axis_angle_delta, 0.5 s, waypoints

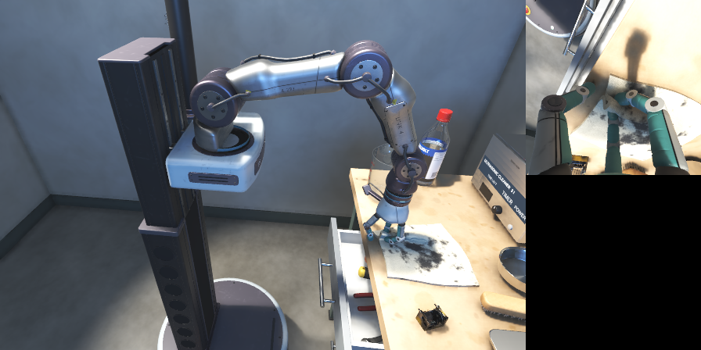R 473 -34 235, 0 0 -100, 99 10 0, 21, tips 0 -33 123, 8 5 116, -8 5 117. Camera 221 -619 822, -9 81 -58, 99 11 0

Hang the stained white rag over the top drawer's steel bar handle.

position: -0.4 0.0 6.3; rotation: -0.04 -0.01 1.00 1.5; gripper: 0.6; thumb: 0.0 0.0 -0.1; index: -1.2 -0.7 -0.8; middle: 1.2 -0.6 -0.9
